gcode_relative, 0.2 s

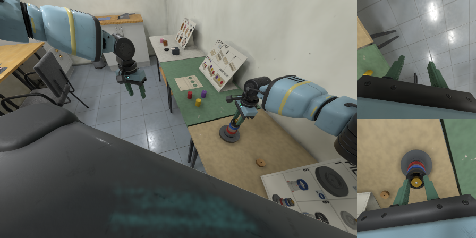R 585 -104 140, 0 0 -100, 90 43 0, 32. L 449 389 261, 0 0 -100, -10 99 0, 55. Camera 96 29 629, 59 24 -77, 38 -92 0

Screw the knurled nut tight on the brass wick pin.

T1 G91 G1 X0.0 Y0.0 Z0.0 A0.0 B-0.1 C25.0 S32.2
